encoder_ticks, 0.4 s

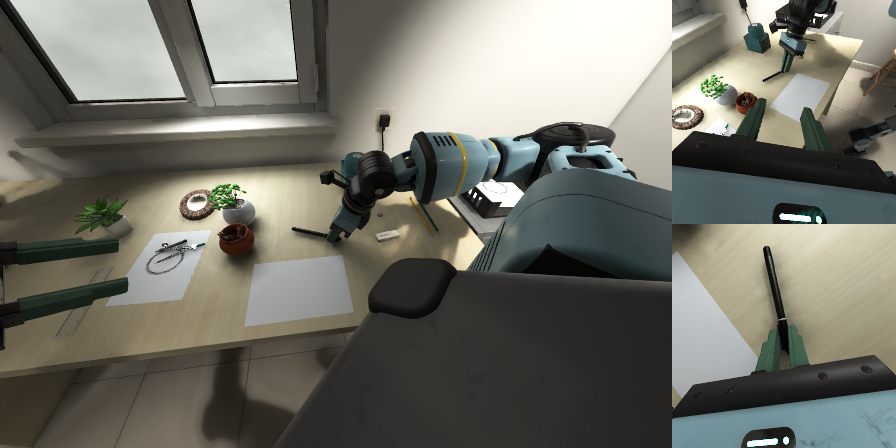R joints -52 92 76 126 -105 58 21, 464 -388 20, 40 15 -90, 35 -94 0, 13. L joints 94 15 -35 97 96 -81 127, 518 -34 215, -12 -89 -45, -91 28 -31, 48. Torso joints 276. Camera 204 -66 433, 45 -59 -67, -79 -61 0
1459,3090,2918,3485,851,2703,2288,13,3119,2224,1645,3146,3137,1130,3495,48,276

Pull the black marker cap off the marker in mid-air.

1525,3086,2953,3497,922,2778,2147,0,3200,2139,1546,3072,3050,1111,3515,48,276
